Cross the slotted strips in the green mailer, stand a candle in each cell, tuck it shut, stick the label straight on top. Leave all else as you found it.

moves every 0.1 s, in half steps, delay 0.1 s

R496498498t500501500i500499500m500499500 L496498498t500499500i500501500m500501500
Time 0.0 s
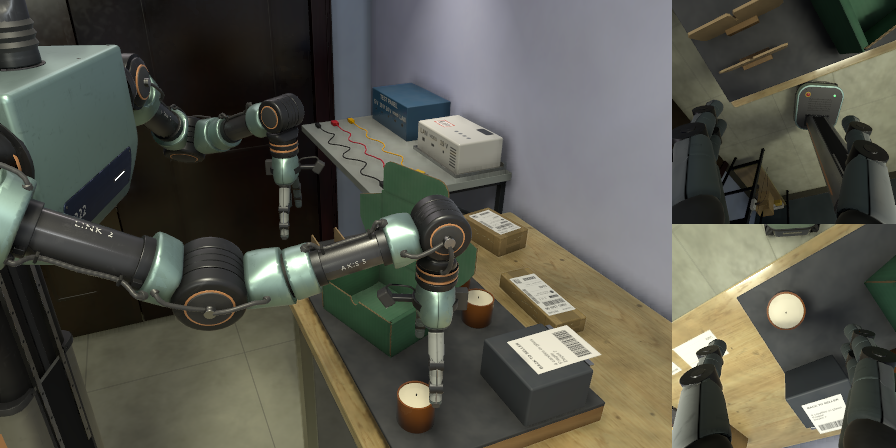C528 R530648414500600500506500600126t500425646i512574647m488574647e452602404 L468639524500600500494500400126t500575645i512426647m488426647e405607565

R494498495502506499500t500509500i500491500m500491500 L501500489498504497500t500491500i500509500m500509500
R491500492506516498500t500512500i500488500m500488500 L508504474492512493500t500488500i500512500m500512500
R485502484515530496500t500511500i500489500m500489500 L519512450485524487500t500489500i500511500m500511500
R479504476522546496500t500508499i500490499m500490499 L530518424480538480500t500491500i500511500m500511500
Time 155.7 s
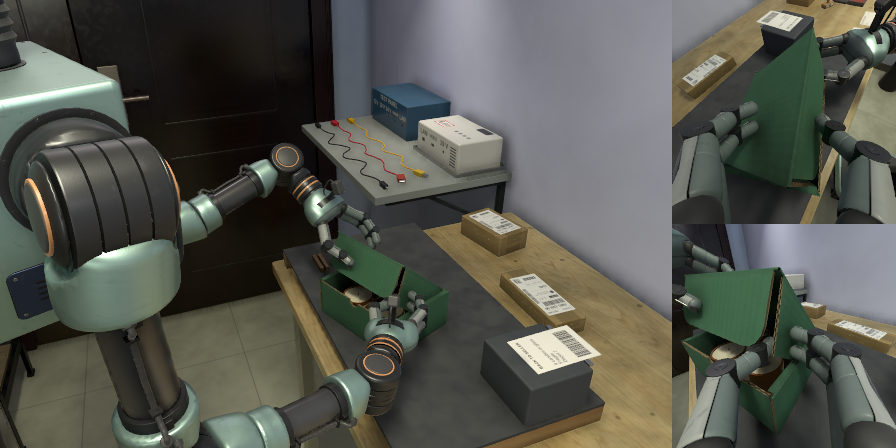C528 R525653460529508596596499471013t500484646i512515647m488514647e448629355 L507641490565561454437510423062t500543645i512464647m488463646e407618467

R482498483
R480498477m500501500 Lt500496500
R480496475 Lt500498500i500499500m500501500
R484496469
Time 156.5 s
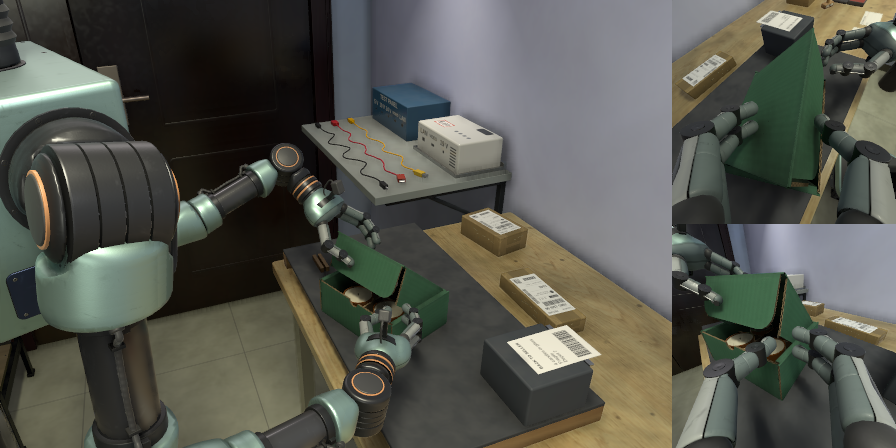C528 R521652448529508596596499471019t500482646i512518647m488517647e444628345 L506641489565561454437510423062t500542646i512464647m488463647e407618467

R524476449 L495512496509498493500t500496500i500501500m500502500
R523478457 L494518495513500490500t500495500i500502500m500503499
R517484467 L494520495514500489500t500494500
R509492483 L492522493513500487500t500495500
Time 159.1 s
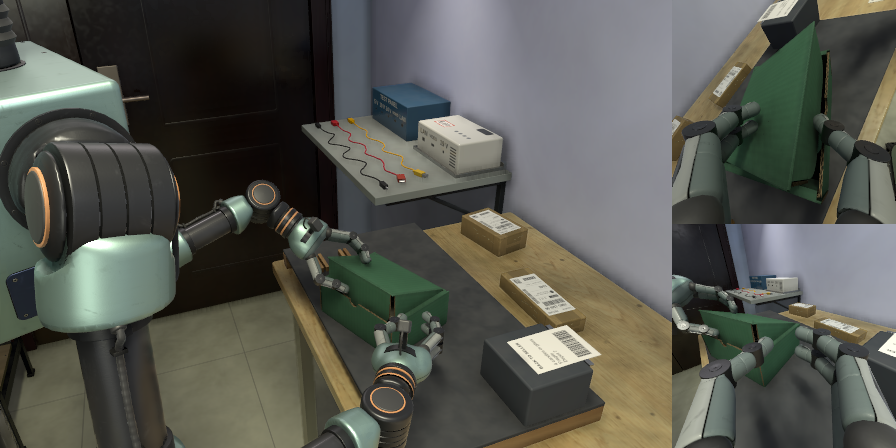C528 R526647437529508596596500471024t500479646i512520647m488520647e450625331 L503652486579555471444545430060t500542645i512466646m488463647e395625453

L498500497495498504500t500502500i500498500m500498500
L495500496492498506500t500503500i500496500m500497500
L495500496491500507500t500503500i500496500m500497500
L495500496490500510500m500498500
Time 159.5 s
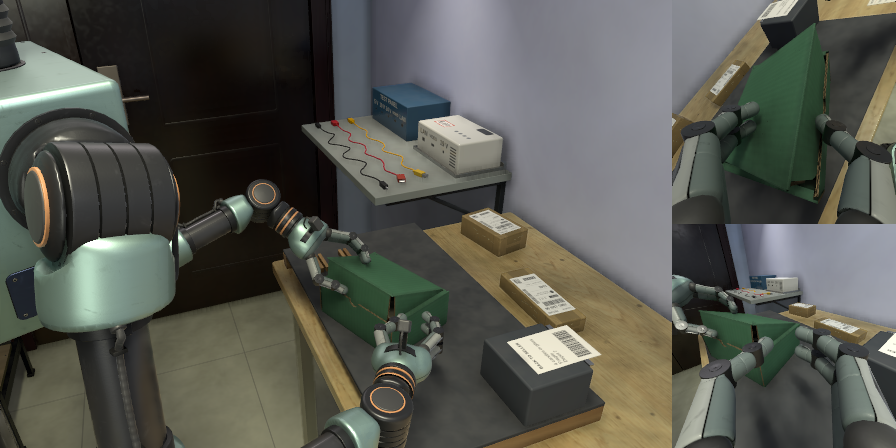C528 R526647437529508596596500471024t500479646i512520647m488520647e450625331 L502652485578556470443541429065t500544645i512465646m488460647e395625453

L495502496489500511500t500499500m500498500
L494506495484500512500m500499500
L495508496483500513500
L495508496484500512500m500501500
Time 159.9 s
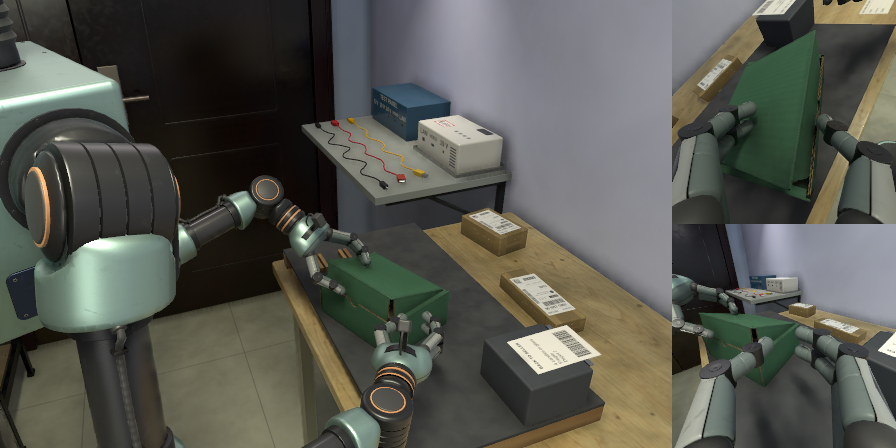C528 R526647437529508596596500471024t500479646i512520647m488520647e450625331 L501652485573558466441531426068t500545645i512462646m488456647e396624455

L495508496484500512500
L495510496484500512500m500502500
L496510498483500513500m500503500
L496512498485500514500m500504500
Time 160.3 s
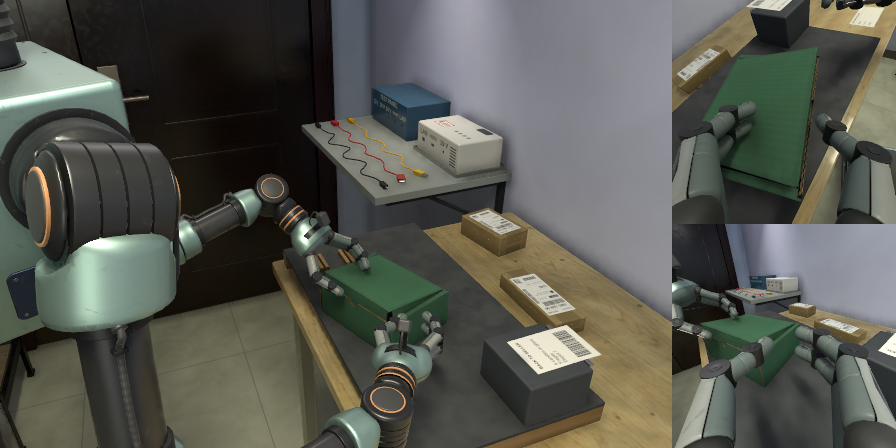C528 R526647437529508596596500471024t500479646i512520647m488520647e450625331 L501654484568560459439518423068t500544645i512462646m488455647e398623459

L497514500489500511500m500505500
L496514498491500507500
L497510500m500505500
L496514498m500505501
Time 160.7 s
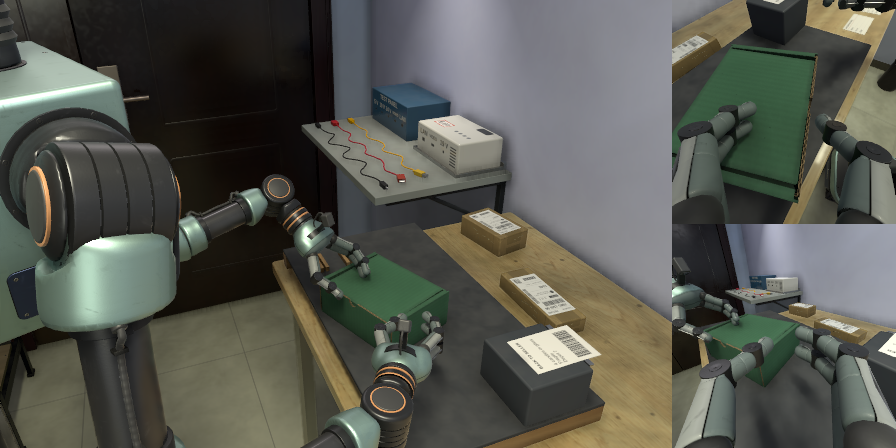C528 R526647437529508596596499471024t500479646i512520647m488520647e450625331 L501656484565561454438507422068t500544645i512462646m488456646e400622462

L496514498498500504500m500506501
Lm500506501
Lm500507501
hold
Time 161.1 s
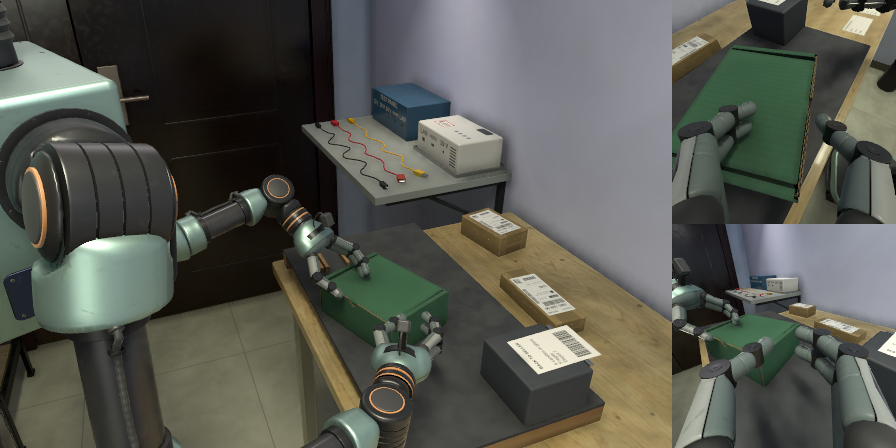C528 R526647437529507596596499471024t500479646i512520647m488520647e450625331 L501656484565561454438507422068t500544645i512462646m488456646e401622462

hold
L495506496
L495496496t500496500i500504500m500507500
R502490499 L494476499494498505500t500488500i500512500m500513500
R505476496500498500500 L494450505492494503500t500488500m500512499
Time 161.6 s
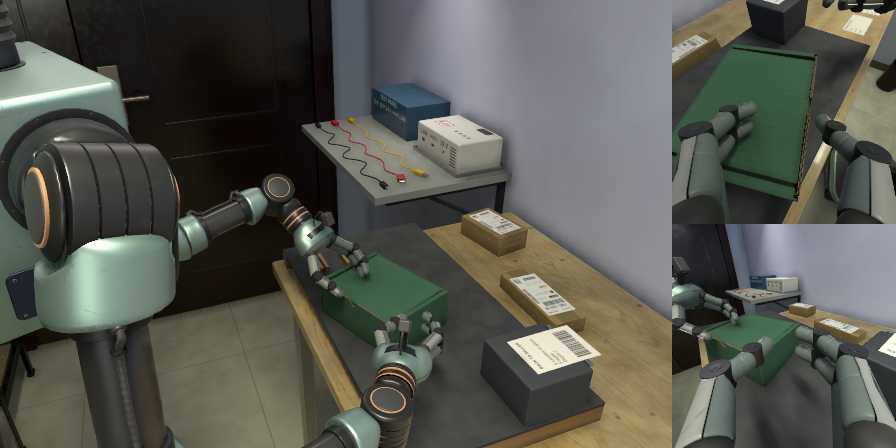C528 R527647437529508596596500471024t500479646i512520647m488520647e450625331 L500656484564561454438506422064t500542646i512463646m488459647e401622462

R511452489499496498500 L495422516491488505500t500488500i500512500m500512500
R519432483500494497500 L491408525486484505500t500488500i500512500m500512500
R527416479500494497500 L490398530483480508500t500488500i500511500m500512500
R530412480499494498500 L490400533482476509500t500488500i500505500m500512500
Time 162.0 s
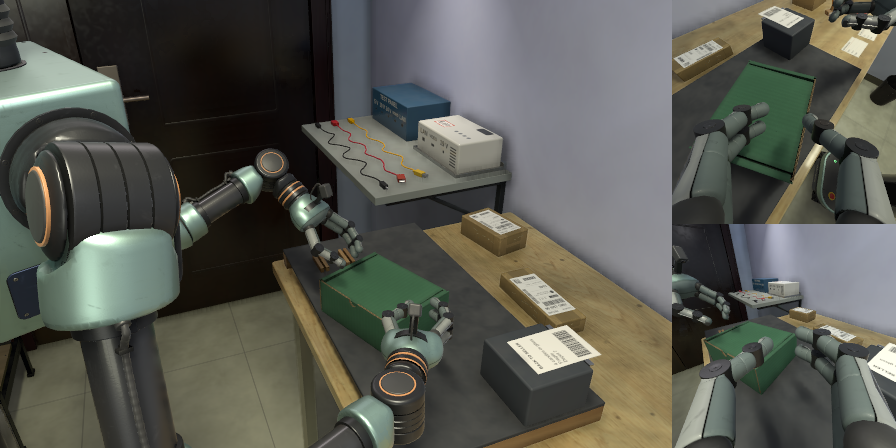C528 R530637435526508596597499474024t500479646i512520647m488520647e455623326 L499641488566560455445497416034t500527646i512478647m488474647e400621464

R530408480499494498500 L490396536481476507500t500495500i500504500m500505500
R530406480500494497500 L488396537481476507500t500498500i500501500
R530408480500494497500 L487396535482476509500t500496499i500505499m500502499
R528408481500494497500 L488396534483476508500t500498500i500501500m500502500
